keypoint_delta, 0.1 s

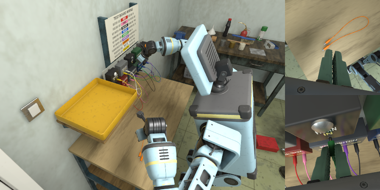R -49 687 1141, -54 80 26, 43 0 90, 10. L 15 704 485, -17 90 41, 92 0 39, 4. Base. Camera 981, 0 66 75, 100 -1 0

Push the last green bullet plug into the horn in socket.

R493501504502498510493498491 L500500500504500502495500498 B500500500
